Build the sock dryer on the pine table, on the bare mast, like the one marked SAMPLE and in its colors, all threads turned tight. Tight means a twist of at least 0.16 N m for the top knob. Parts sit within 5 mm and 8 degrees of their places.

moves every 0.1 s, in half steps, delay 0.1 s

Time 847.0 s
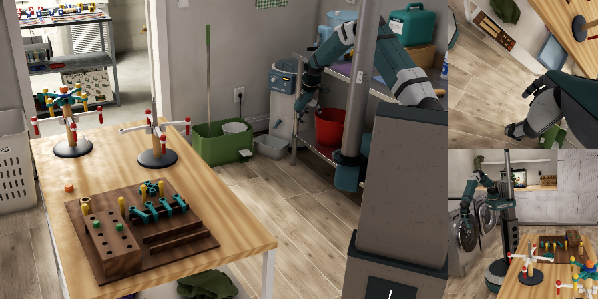C528 R590699700551579533417555496041t515508624i515585625m506543574e612590619

R501498497 B433500471
B432500469
B433500468
B436501468
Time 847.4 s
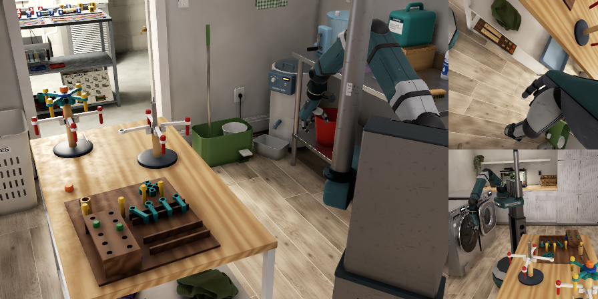C528 R592699677554579529417555504041t515508624i515585625m506543574e607590595

B442500469
B450500474
B459500478
B469500481
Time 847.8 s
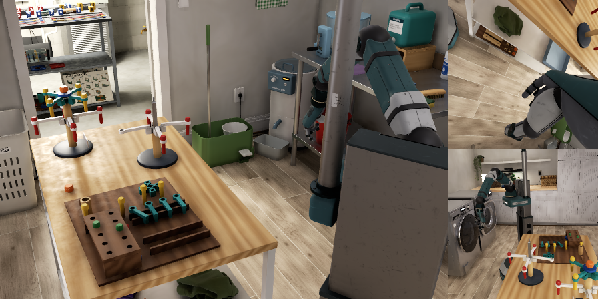C528 R593699659556579525417555510041t515508624i515585625m506543574e602590576

R501500502 B480499488
B491499496
B493499506
B485499520
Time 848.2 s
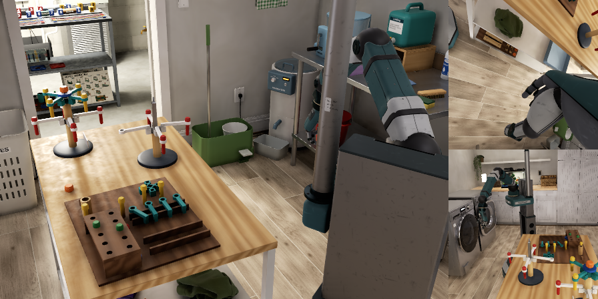C528 R592699655556579524417555511041t515508624i515585625m506543574e600589572

R498500497 B472498536
R493496493 B462498550
R494496494 B454497560
B448496567
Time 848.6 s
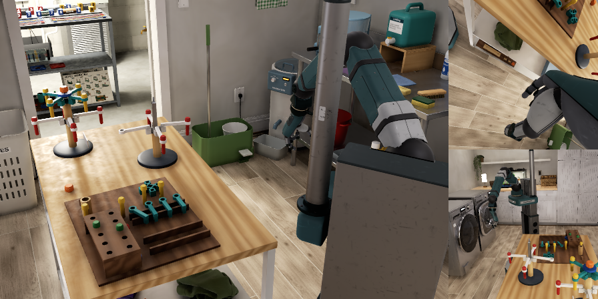C528 R562699639552579531417555500041t515508624i515585625m506543574e581590557

B444496572
R498498496 B445496571
B447496569
B452497563
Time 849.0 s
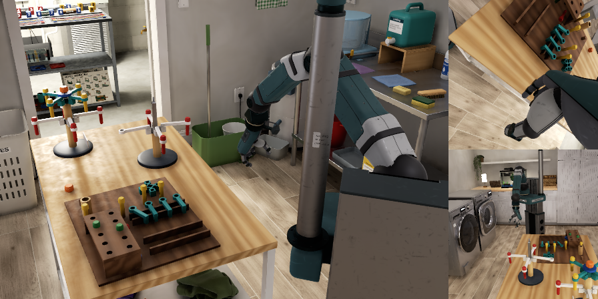C528 R520699606545579542419555482041t515508624i515585625m506543574e556590530

B459497552
B469498540
B480499525
R503502506 B492499510
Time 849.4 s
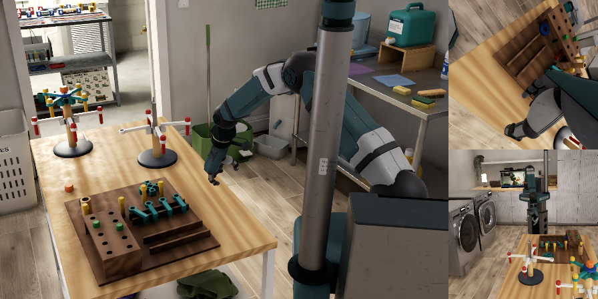C528 R500699582539579547422555472041t515508624i515585625m506543574e545590512

R505502506 B505499511
B517500523
R498500502 B528500542
R496500500 B538501558
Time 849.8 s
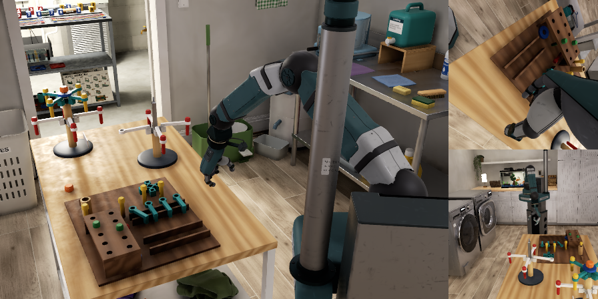C528 R494699584537579549423555468041t515508624i515585625m506543574e542590515

B546503569
R498502500 B551504577
B554504579
B555504577
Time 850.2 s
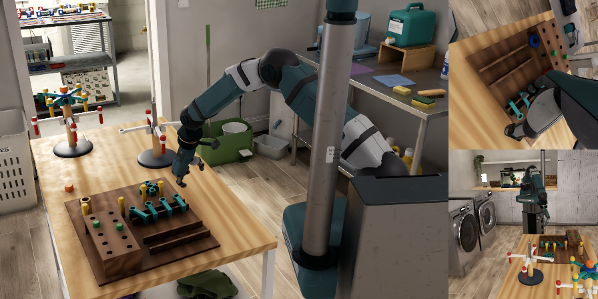C528 R467699582526579555431555453041t515508624i515585625m506543574e529590525

B553504575
B549504569
B541503558
R501498498 B532502544
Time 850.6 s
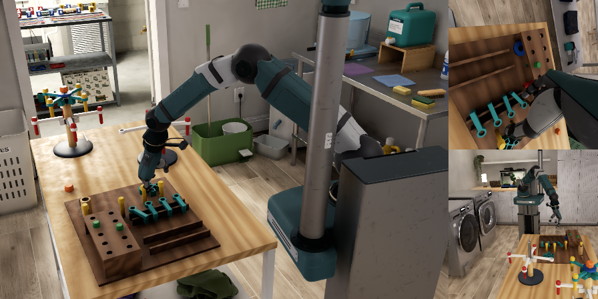C528 R442699577515579559441555441041t515508624i515585625m506543574e514590533

B521502529
R504498500 B510501513
R504498502
hold
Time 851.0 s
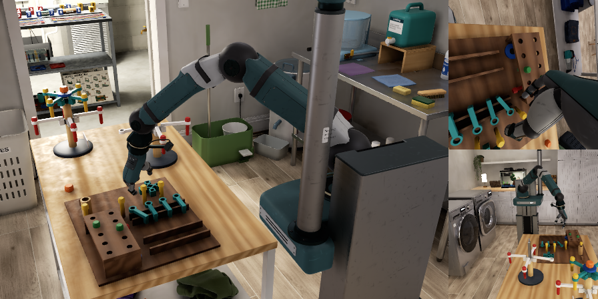C528 R436699574512579560445555438041t515508624i515585625m506543574e509590534

hold
hold
hold
hold
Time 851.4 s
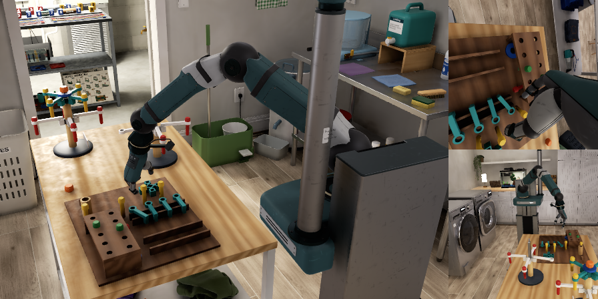C528 R436699575512579560444555438041t515508624i515585625m506543574e509590534

R497506501498516506500t500506500i500495500 B500500500
R493514501495532511500
R488524504491552518500t500505500i500495500
R487530505486564523500t500504500i500495500
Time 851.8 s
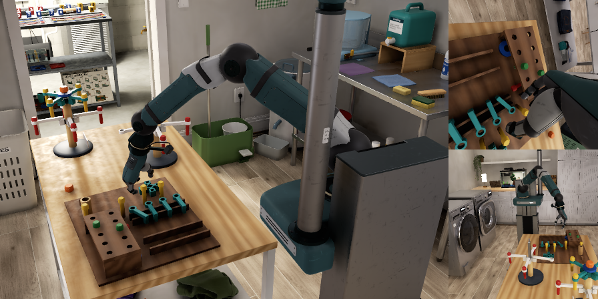C528 R435701575518582554429549450033t515513624i515580625m506543574e509591535

R487534505485570526500i500495500
R487532505482572529500t500503500
R487532505479572530500t500501500i500498500
R488532504479570530500t501506499i501494499m500500498
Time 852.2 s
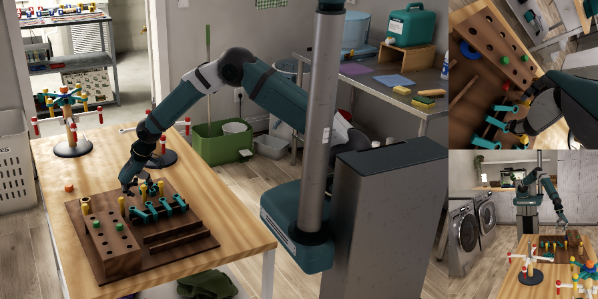C528 R432709576523592531405528489028t515517624i515576625m506543574e508594538

R490534504476570531500t500501500i500498500m499500500
R491534507476570533500t500501500i500501500
R491534507473568534500m500500501
R491534505472566536500
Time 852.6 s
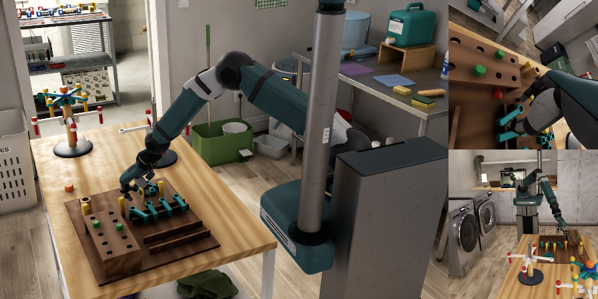C528 R430716576510599504407507535025t515519624i516574625m506543574e507597540

R494536504470564535500
R494538504468560535500
R492538503468556535500
R492540503470552535500
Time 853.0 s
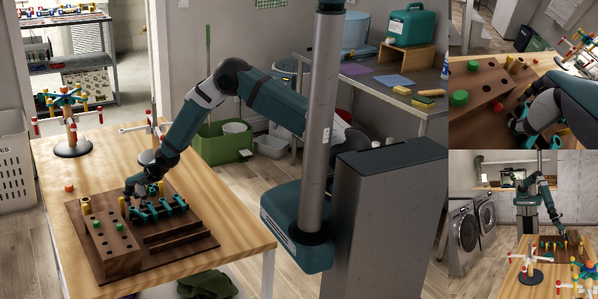C528 R427724576482597484430499571025t515519624i515575625m506543574e505603542

R491540501475540529500
R492538499481528520500
R494524498488516513500
hold
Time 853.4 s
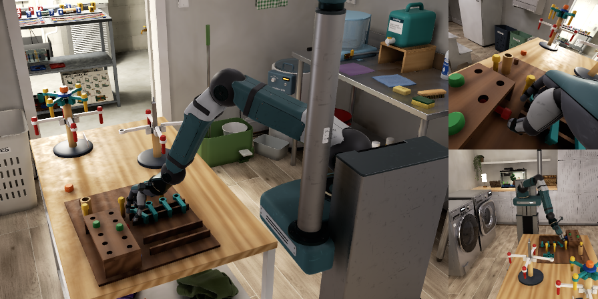C528 R424731575462589476448500585025t515519624i515575625m506543574e503610544

hold
hold
R493512497500498500500
R487524495
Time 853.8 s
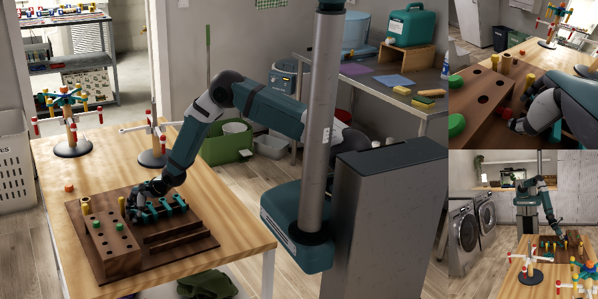C528 R424732575461589476448500585025t515519624i515575625m506543574e502611544

R486532492500496500500
R486530492
R488526493
R492522494500498500500
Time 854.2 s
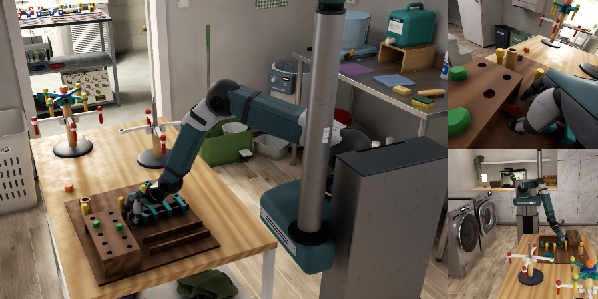C528 R421738573462589476446500584025t515519624i515575625m506543574e500618543

R494512498
hold
hold
Rt500505500i500496500
hold
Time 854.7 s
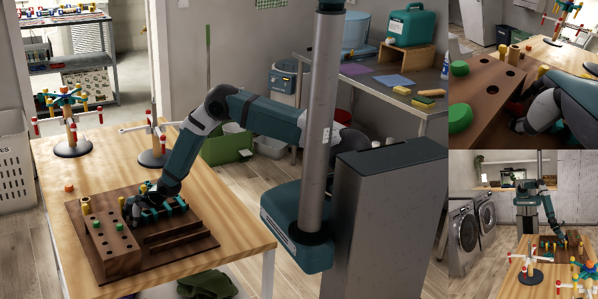C528 R420740573462589476446500584024t515520624i515574625m506543574e500619543

Ri500496500
Rt500504500i500496500
Ri500496500
Rt500503500i500496500
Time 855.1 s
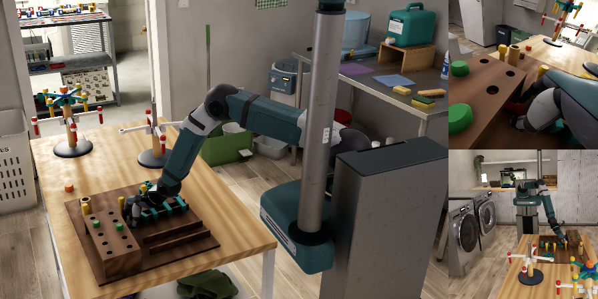C528 R420740573462589476446500584016t515525624i516569625m506543574e500619543

Rt500504500i500496500
Ri500496500
Rt500504500i500496500
Rt500504500i500495500
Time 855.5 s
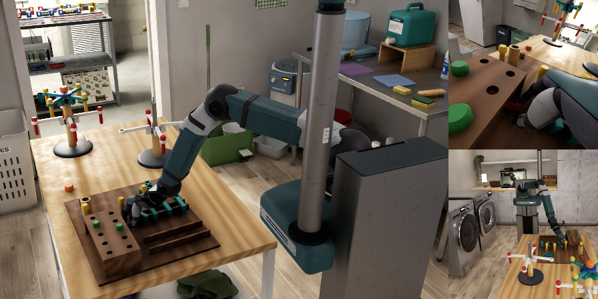C528 R420740573462589476446500584010t515529624i516565626m506543574e500619543

Rt499500500i500499500
Rt500503499i500497499m500500498
Rm500500497
Rt501505499i500495499m500500497
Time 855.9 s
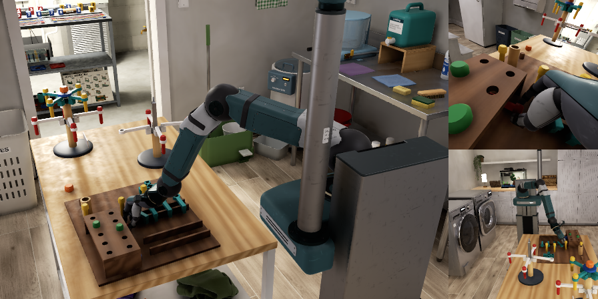C528 R420740573462589476446500584009t515529624i516564625m506543573e500619543

Rm500500497
Rm500500497
hold
R501500498t500506499i501494499
R503498497t500509498i501491498m500500497
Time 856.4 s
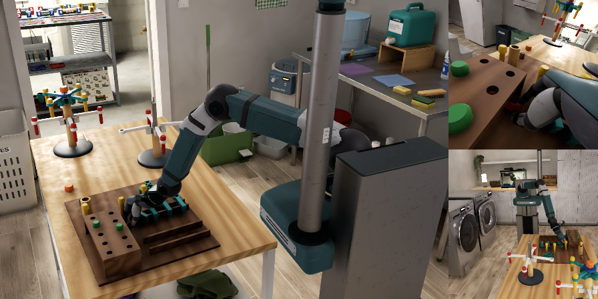C528 R420740573462589476446500584009t515529624i515563626m506544569e500619543

R506494496t500510498i501490497
R512496492t501510498i502490497m500500497
R521498485m500500497
R527500481
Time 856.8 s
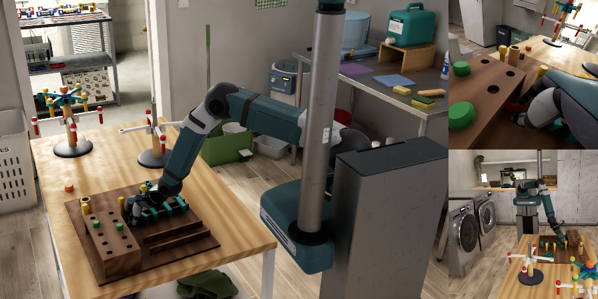C528 R422739572462589476446500584008t515530625i516562626m506544566e500617543

R530500480500498500500
R530500480m500501499
R530500480
R527500481
